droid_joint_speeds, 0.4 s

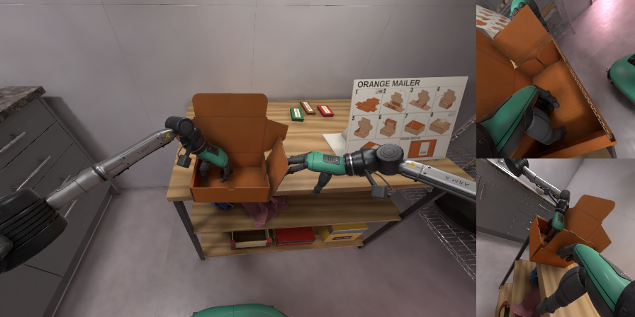R joints 40 76 -52 106 -49 39 112, 454 -212 849, 9 37 -92, 44 82 37, 96, tips 15 -12 123, 21 107 124, 4 106 125, -13 106 121, -28 105 102. L joints 64 27 -64 79 -102 72 135, 523 43 802, -1 16 -99, -6 99 16, 40, tips 15 -19 125, 21 -74 126, 4 -74 125, -12 -75 122, -28 -76 109. Torso joints 233. Base. Head -4 38. Camera 142 -6 1286, 70 -5 -72, -7 -100 1

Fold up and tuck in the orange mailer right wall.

[0.52, -0.34, -0.01, -0.20, -0.46, 0.70, 0.23, 0.00, 0.000, 0.000, 0.000, -0.001, -0.003, 0.000, 0.000, 0.000, 0.000, 0.000, 0.000, 0.000, 0.000, 0.000, 0.000, 0.00, 0.00, 0.00, 0.00, 0.00, 0.00, 0.00, 0.49, 0.000, 0.000, 0.000, 0.002, -0.001, -0.002, 0.000, 0.000, 0.000, 0.000, 0.000, 0.000, 0.000, 0.000, 0.000, 0.000, 0.000, 0.000, 0.000, 0.00, 0.00]
